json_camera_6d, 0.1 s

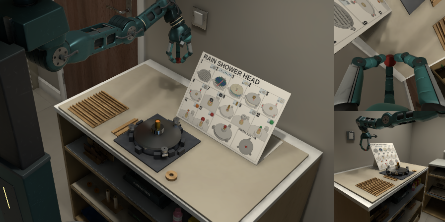R 50 -224 1841, -3 79 61, -89 -29 34, 22, tips 0 -18 151, 18 10 152, -17 10 151. Base. Camera 1171, 3 -79 -61
{"arm": {"position": [0.050, -0.224, 1.841], "rotation": [-0.446, 0.533, -0.719, -0.895, -0.295, 0.336], "gripper": 0.022, "thumb": [0.000, -0.018, 0.151], "index": [0.018, 0.010, 0.152], "middle": [-0.017, 0.010, 0.151]}, "base": [0.000, 0.000, 0.000]}

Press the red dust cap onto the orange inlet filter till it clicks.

{"arm": {"position": [0.050, -0.224, 1.841], "rotation": [-0.446, 0.532, -0.719, -0.894, -0.295, 0.336], "gripper": 0.007, "thumb": [0.000, 0.003, 0.140], "index": [-0.010, -0.005, 0.133], "middle": [0.010, -0.003, 0.134]}, "base": [0.000, 0.000, -0.001]}
